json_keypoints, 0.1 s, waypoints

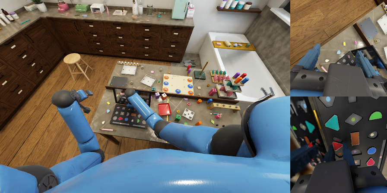R 511 16 46, 0 0 -100, -95 31 0, 24. L 505 302 306, 55 11 -83, 41 -90 15, 94. Base. Camera 98 -12 864, 53 -10 -84, -18 -98 0
{"right": {"points": [510.7, 15.5, 165.6, 531.3, 8.8, 45.6, 490.0, 22.5, 45.7]}, "left": {"points": [438.4, 288.5, 404.7, 527.9, 250.5, 314.1, 481.5, 353.3, 297.0]}, "base": [0.0, 0.0, 0.000]}

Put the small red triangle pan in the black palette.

{"right": {"points": [510.6, 15.3, 145.6, 529.3, 9.4, 25.6, 491.9, 21.8, 25.7]}, "left": {"points": [438.8, 288.7, 405.2, 528.2, 250.7, 314.6, 481.8, 353.5, 297.5]}, "base": [-0.1, 0.1, 0.000]}
